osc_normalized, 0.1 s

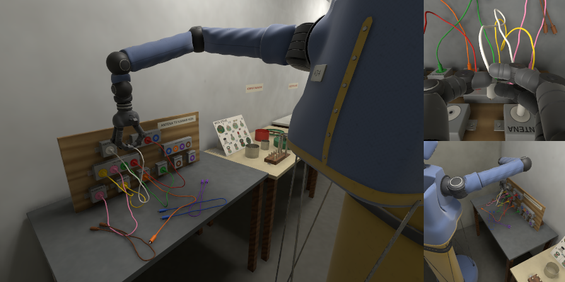R 749 -462 286, 1 -7 -100, 81 59 -3, 0, tips 0 -15 160, 15 2 160, -15 11 160. Base. Camera 501 462 610, -12 -94 -31, -99 13 0

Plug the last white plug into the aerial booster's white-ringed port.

[-0.075, -0.093, -0.005, -0.009, 0.026, 0.026, 1.00, 0.000, 0.012, -0.012, 0.000, -0.012, -0.012, 0.000, -0.012, -0.012, 0.000, 0.000, 0.000]
